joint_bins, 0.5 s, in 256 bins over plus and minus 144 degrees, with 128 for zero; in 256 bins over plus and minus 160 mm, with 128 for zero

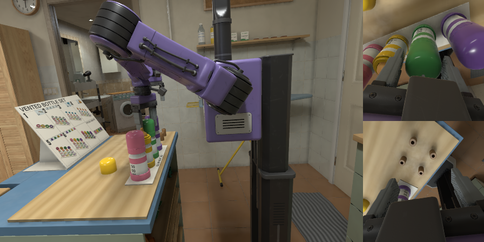R joints 146 72 55 125 73 119 -125, 381 -281 211, 0 0 -100, -72 -69 0, 94. L joints 125 21 72 116 -36 -87 81, 357 3 148, 0 0 -100, -51 -86 0, 68. Torso joints 730. Base. Camera 137 784 344, 10 -97 -23, -99 -8 -8

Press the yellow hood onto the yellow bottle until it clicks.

128 128 128 128 128 128 128 255 131 129 130 126 133 124 128 183 129 128 128 128
